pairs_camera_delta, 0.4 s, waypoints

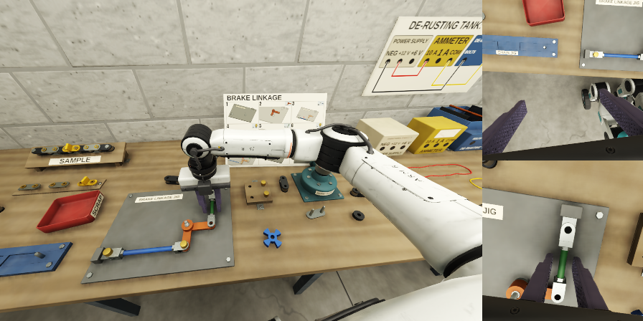R -95 154 524, 0 76 65, 99 -7 8, 34. L -442 115 179, 0 76 65, 96 -19 22, 128. Base. Camera 1260, 0 -76 -65

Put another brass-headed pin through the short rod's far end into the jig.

R: position x=+11 y=-35 z=-26 rotation rx=+0.0 ry=+0.4 rz=+0.3 | L: position x=+1 y=+0 z=+1 | base forward=+0 left=+0 turn_left=+0.0
